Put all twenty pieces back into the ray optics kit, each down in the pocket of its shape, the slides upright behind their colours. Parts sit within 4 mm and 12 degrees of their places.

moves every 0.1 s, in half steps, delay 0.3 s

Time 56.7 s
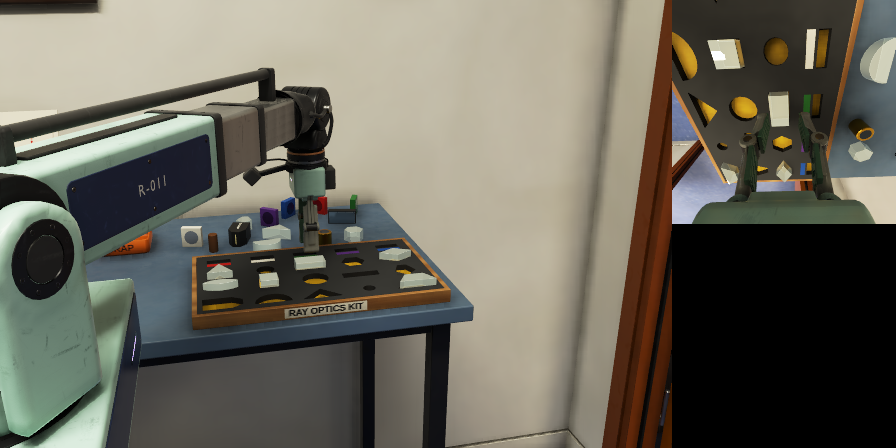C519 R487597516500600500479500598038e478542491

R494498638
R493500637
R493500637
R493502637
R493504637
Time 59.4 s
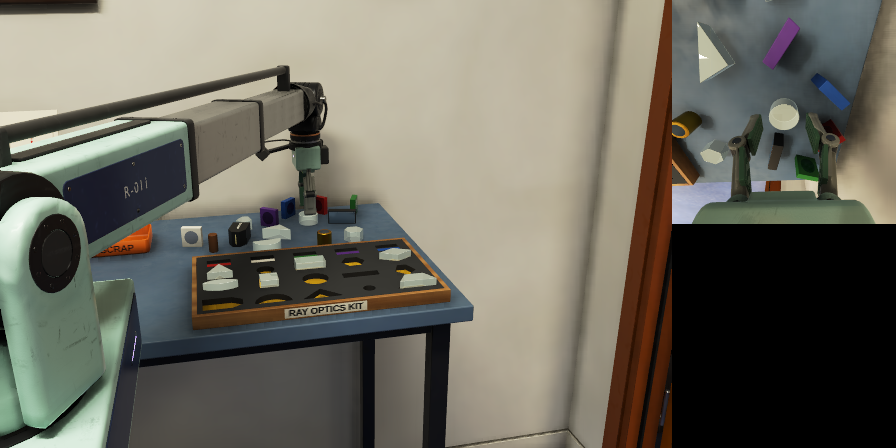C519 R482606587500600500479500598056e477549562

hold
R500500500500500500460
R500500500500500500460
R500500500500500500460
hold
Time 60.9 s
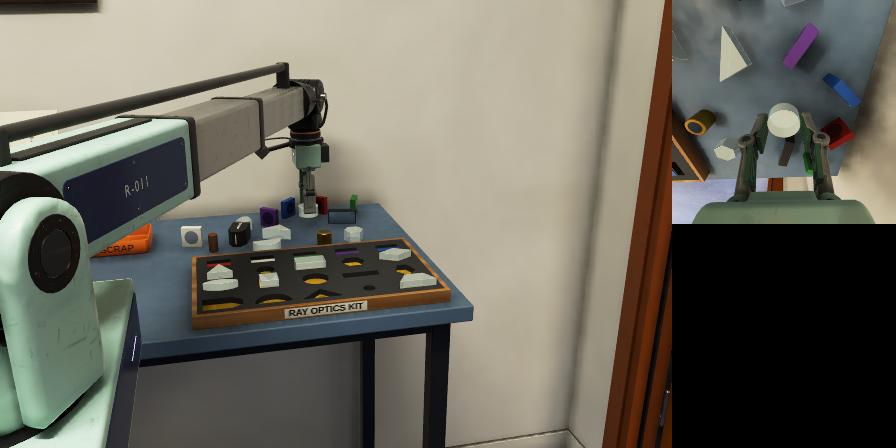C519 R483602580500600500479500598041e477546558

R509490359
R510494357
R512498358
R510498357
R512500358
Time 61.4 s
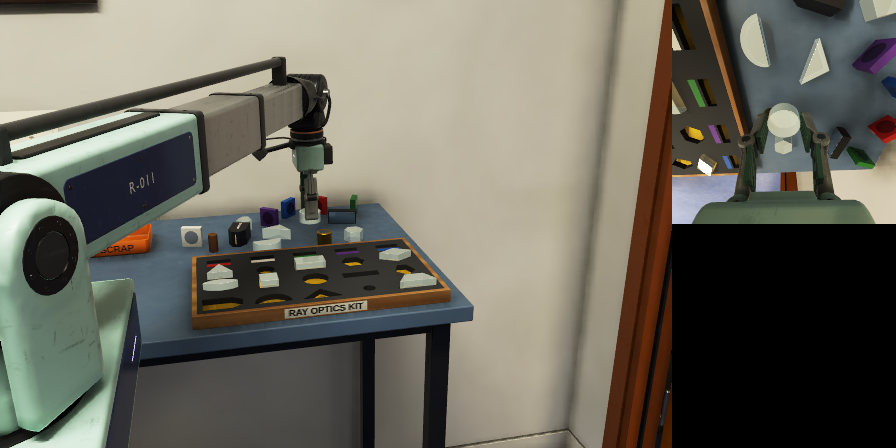C519 R485598553500600501479499598041e478541532

R510500357
R510502357
R510502357
R510504366
R509506381
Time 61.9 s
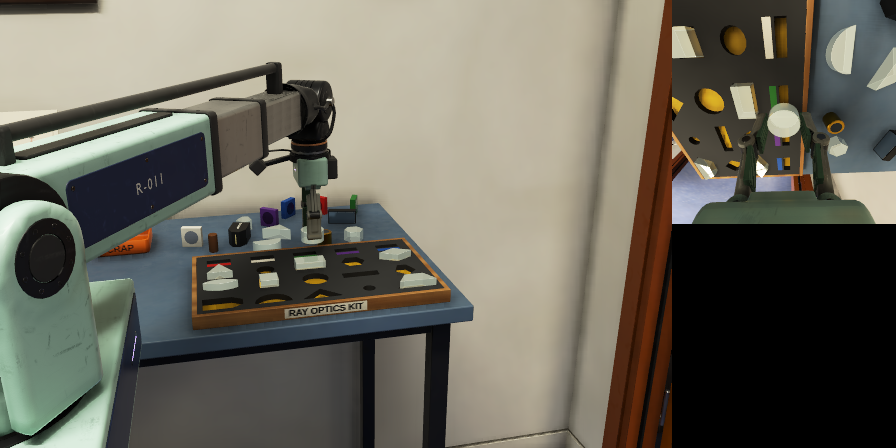C519 R488598525500600501479499598041e479541504

R506512410
R503518443
R503520471
R503518488
R501512496
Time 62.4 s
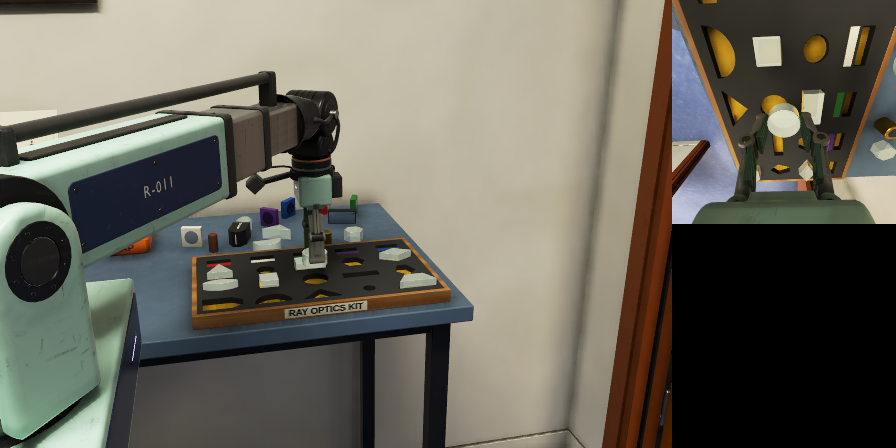C519 R490599501500600501479499598041e480542479

hold
hold
hold
hold
R498504499
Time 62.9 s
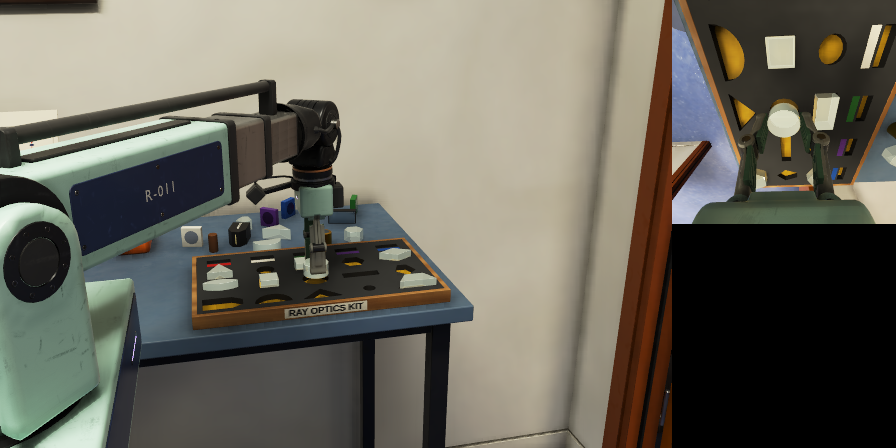C519 R490602499500600500479500598041e480544476

R498510499
R498514499
R498518499
R498520499
R500520500
R500516500
hold
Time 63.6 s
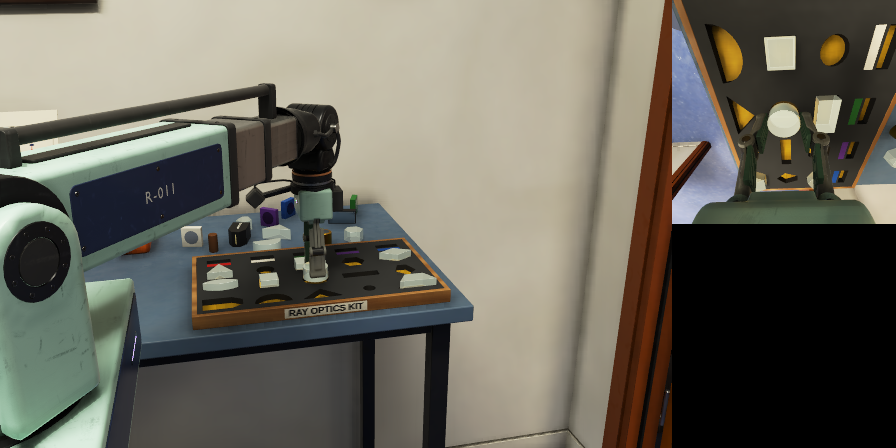C519 R490604499500600500479500598041e480546476

hold
hold
R500502500500500500511
hold
hold
hold
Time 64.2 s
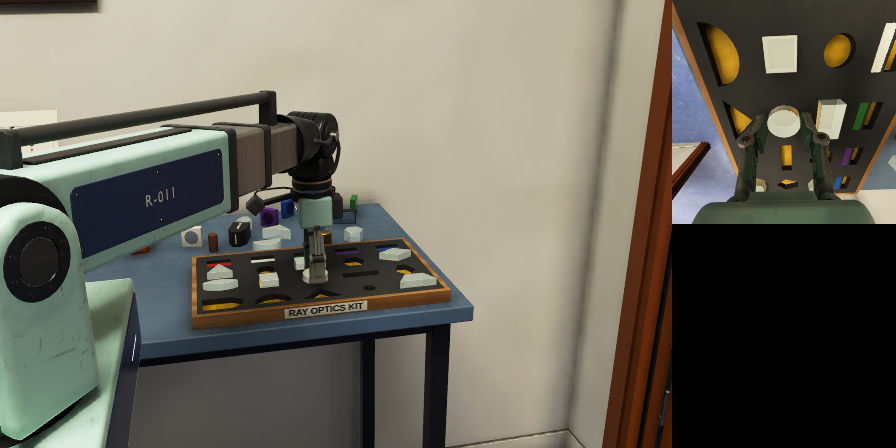C519 R490606499500600500479500598041e480548476

hold
hold
R499486502
R499462502
R497434514500496500500
R494412536500490500500
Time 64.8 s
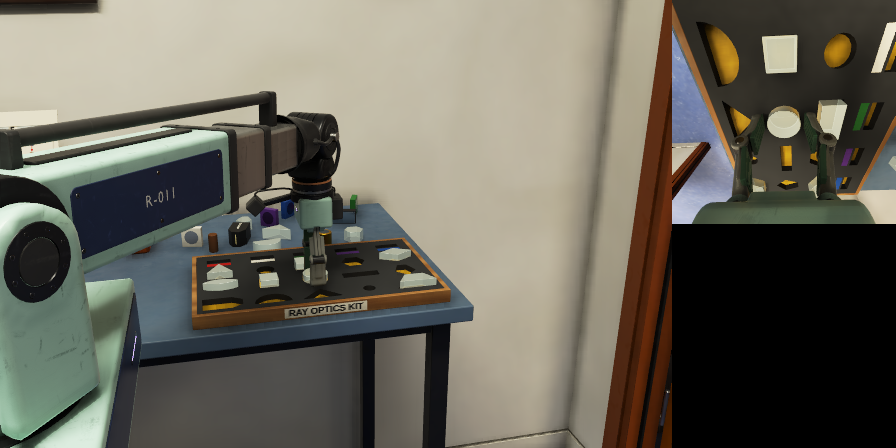C519 R490607499500600500479500598052e480548476

R488418568498484499500
R481442600497476501500
R478468625499470502474
R475488639500466500500
R475496643500466500500
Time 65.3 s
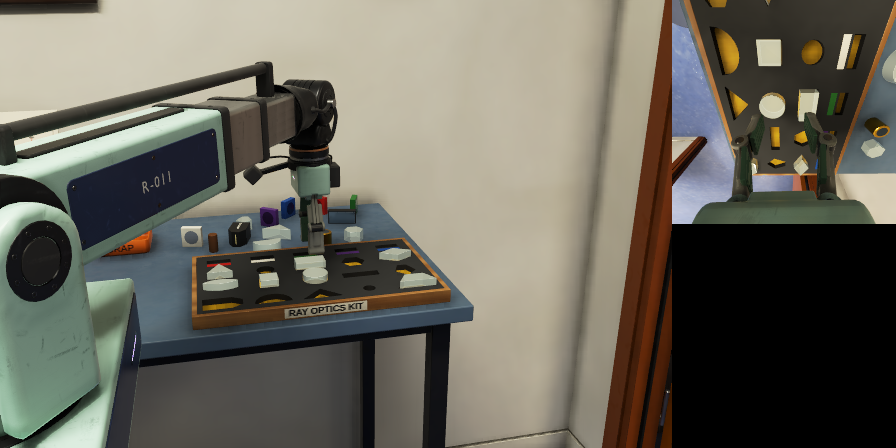C519 R488593505500600500474500596052e479538480

R472498644500466500500
R474500645500466500500
R472500644502466501500
R474500645502466501500
R472500644502466501500
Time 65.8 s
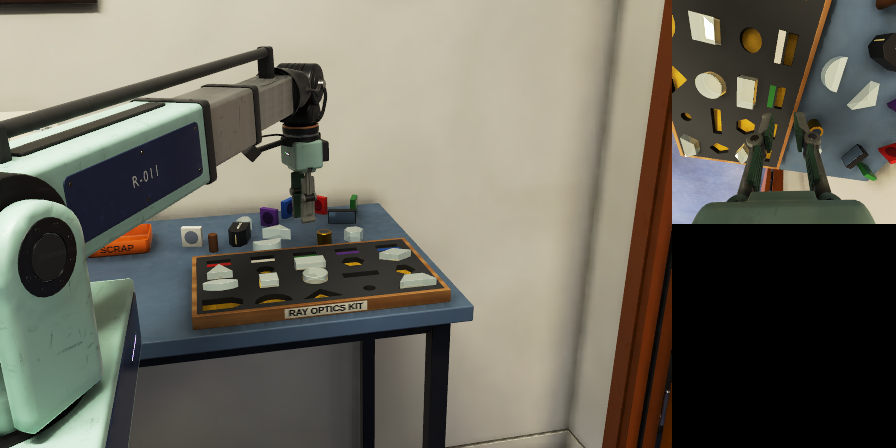C519 R483591533500600499453501588026e476535506

R474500645500466500500
R472500644500466500500
R474502645500466500500
R474504645502466501500
R474510640502468501500
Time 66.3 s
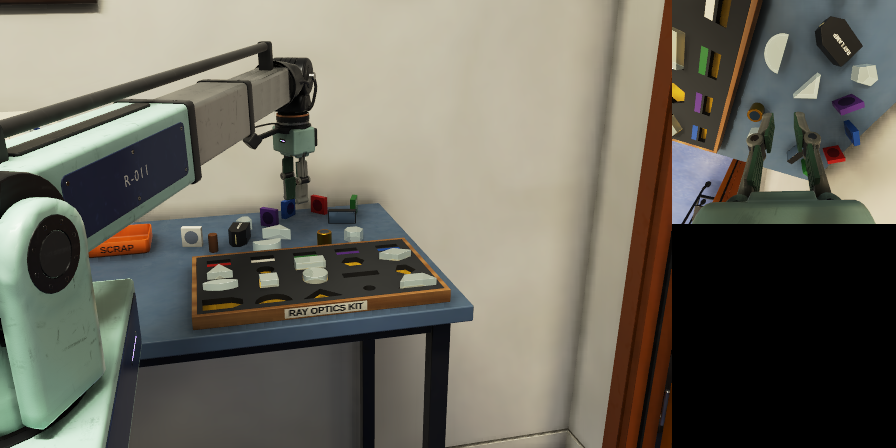C519 R478591561500600500433500575026e472535534

R475518632502468501500
R480526615500474500500
R484536588500478500500
R489536560
R494530532
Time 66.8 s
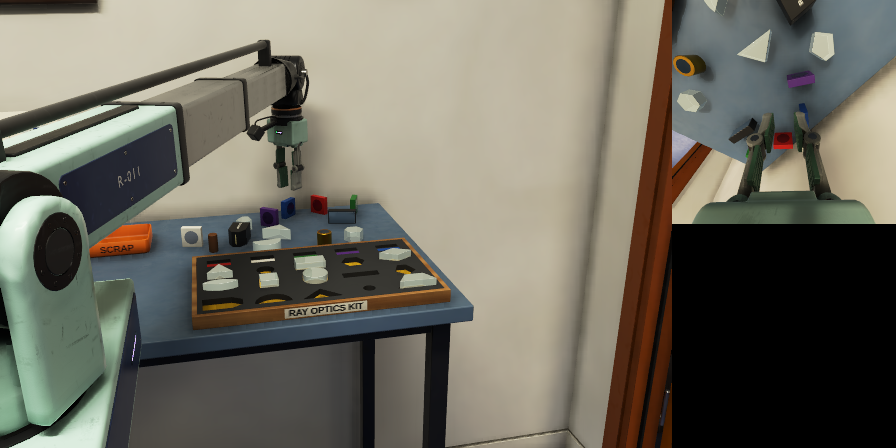C519 R473593589500600500418500558026e468536562

R497520514
R499512504502498501500
hold
hold
hold
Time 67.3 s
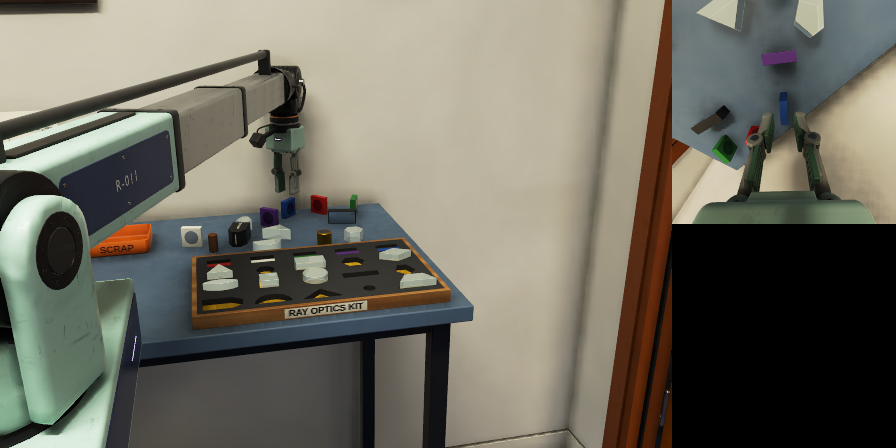C519 R471598599500600500414500551026e466541574

R502508501
R502518501500498500500
R500532500
R500542500
R500536500
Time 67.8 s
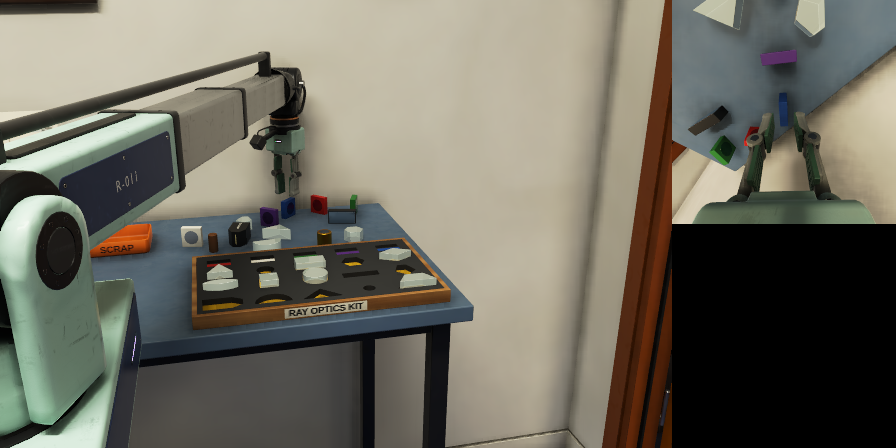C519 R471599599500600500414500551026e467542574

R500526500
R500514500
hold
hold
R500502500500500500474
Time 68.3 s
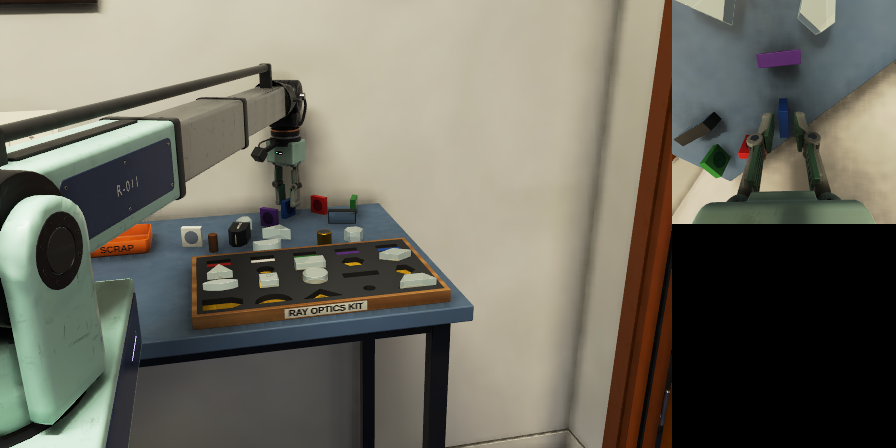C519 R471606599500600500413500550026e467548574

hold
hold
hold
R500496500
R505476493500502500500
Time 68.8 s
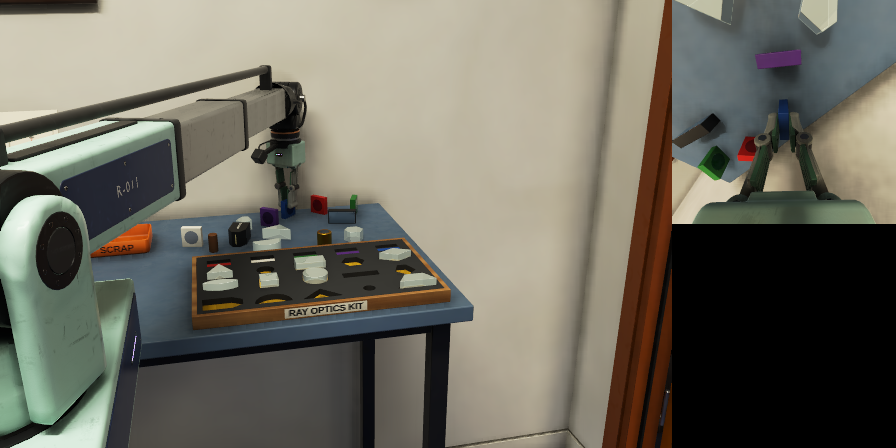C519 R471606599500600500413500550011e467549574

R514454482500506500500
R535444456500518500500
R559444429500528500500
R577456406500536500500
R584470392498540499500
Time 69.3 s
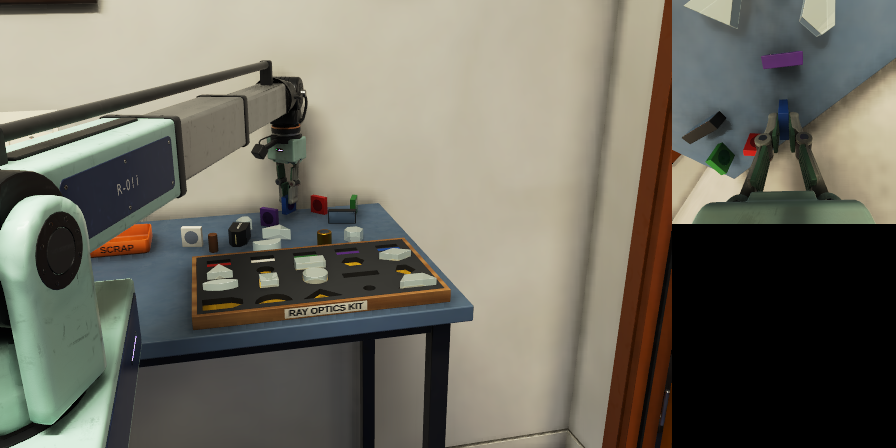C519 R472602597500600500414500552011e467546573

R591482386498542499500
R592488384498544499500
R594494383500544500500
R594496383500544500500
R593500382500544500500
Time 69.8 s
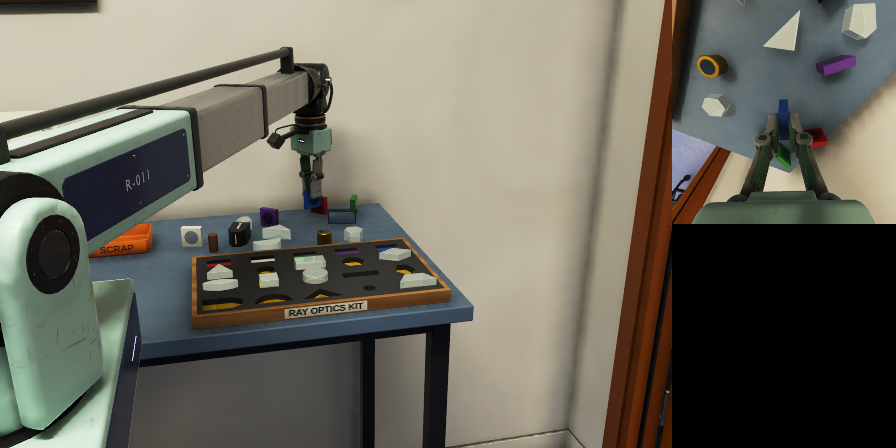C519 R487595578500600500430500571011e479539556

R593500382498544499500
R593502380498544499500
R592502384498544499500
R584504393500540500500
R570508412500534500500
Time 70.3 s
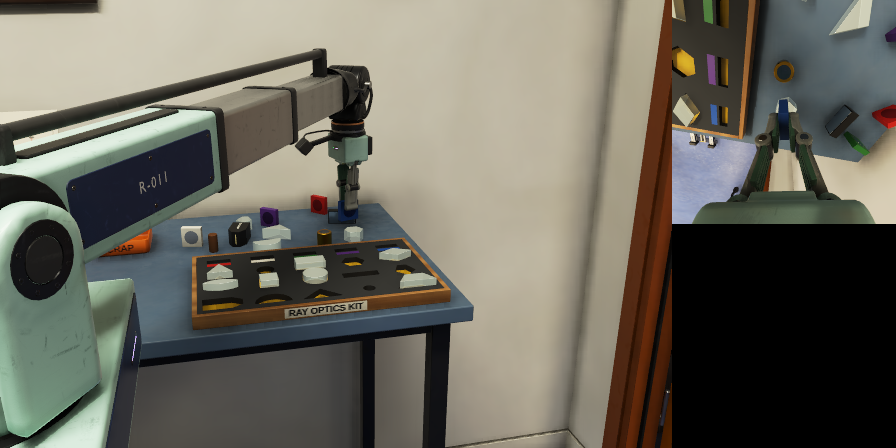C519 R506595555500600500455500589011e496538534

R551514438500524500500
R529520464
R513520484
R505516493
R503510499
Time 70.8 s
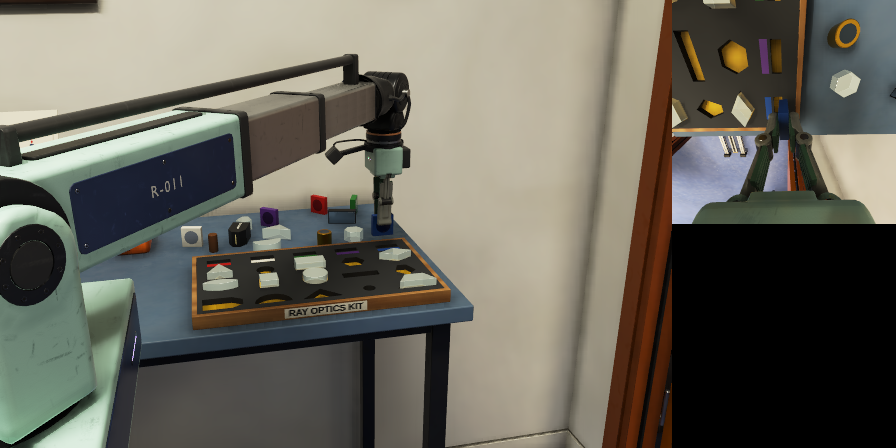C519 R521596537499600500477500597011e509539516

hold
hold
hold
hold
R500506500
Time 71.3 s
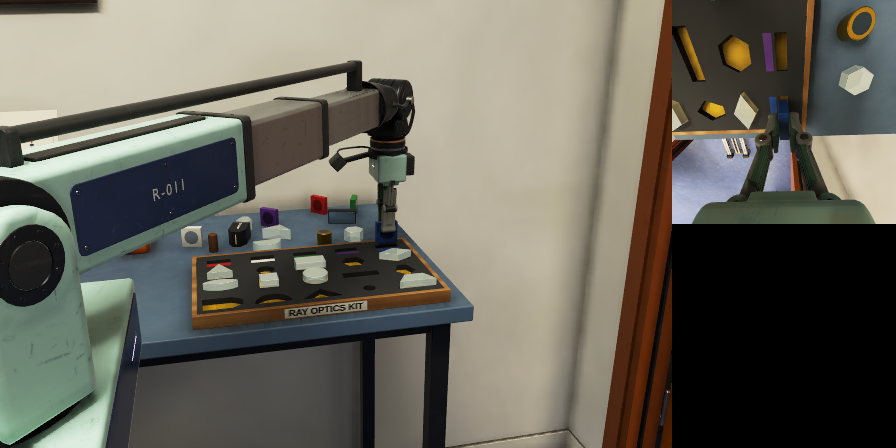C519 R522599536499600500478500598011e510542514

R501510498
R501516498
R500518500
R500520500
R500520500
R500514500
hold
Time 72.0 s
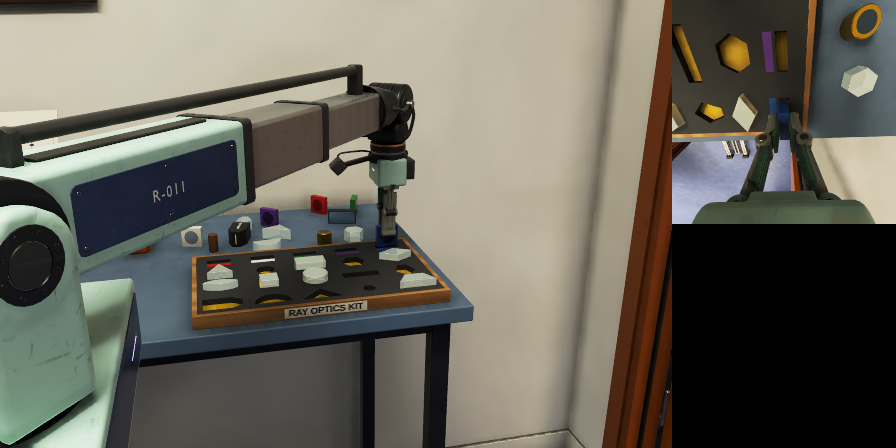C519 R522601536499600500478500598011e511544514

hold
hold
R500502500500500500511
hold
hold
R500500500
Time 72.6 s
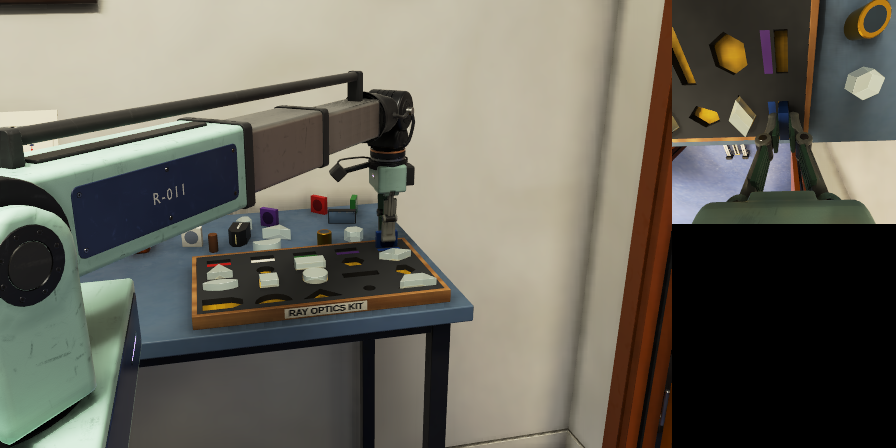C519 R522603536499600500478500598011e511546514

R500496500
R500476500
R499452502
R495422513
R488408530500502500500
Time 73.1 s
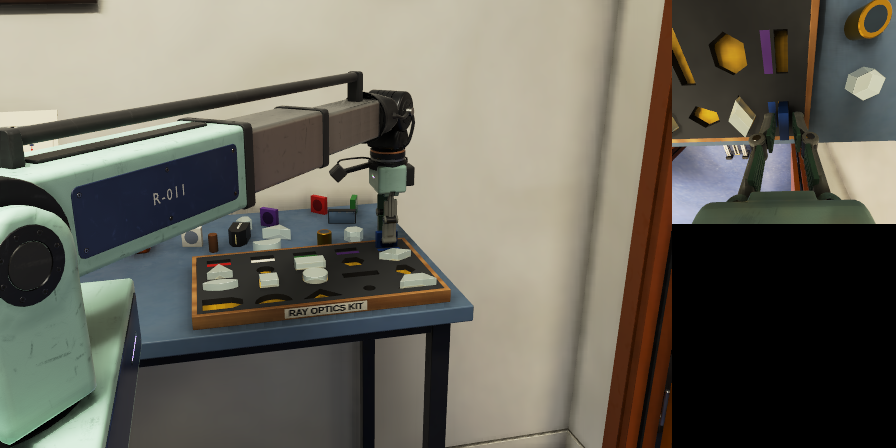C519 R522603536499600500478500598022e511546514

R475426561500508500500
R464454589500512500508
R455482611500514500500
R452494621500516500500
R450498624500516500500
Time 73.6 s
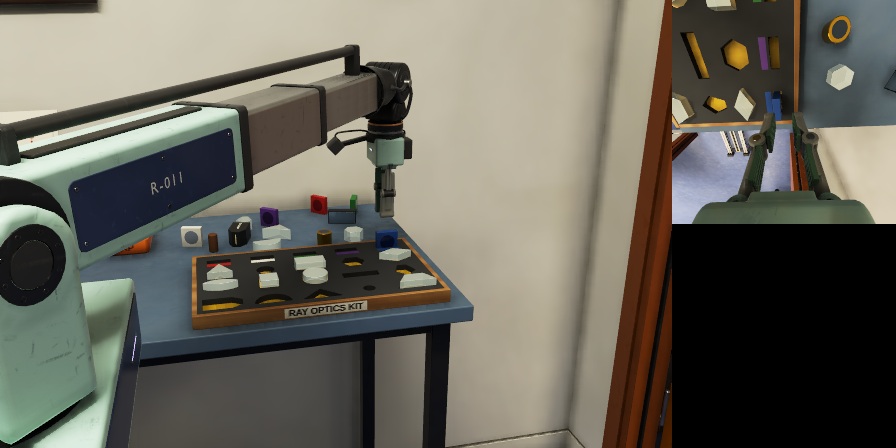C519 R520590540500600500480500598022e509534517

R449500626500516500500
R449502626500516500500
R451506623500514500500
R453524613500514500500
R461542598500512500500
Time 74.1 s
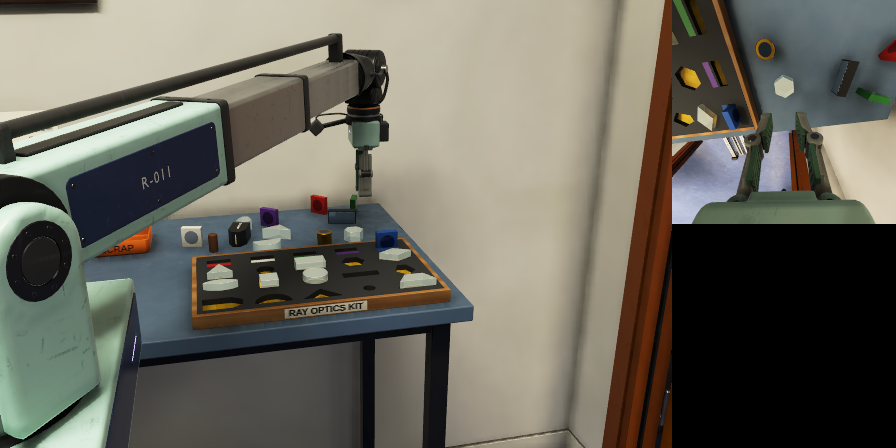C519 R511588563500600500490500599030e502532540

R472554571
R483558543502506501500
R490546520
R494532509
R499518504
